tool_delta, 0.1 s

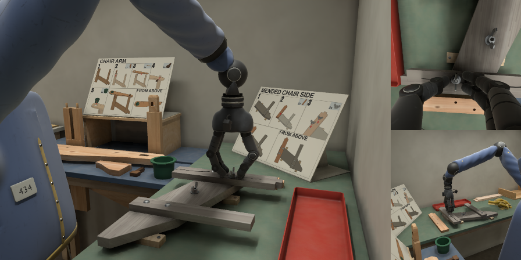R 99 298 869, 1 100 0, -93 1 36, 27, tips 0 -26 177, 15 24 178, -15 24 178. Base. Camera 1175, 0 21 98, 100 1 0

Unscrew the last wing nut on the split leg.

R499500500500500500498t500502500i500498500m500497500 B500500500
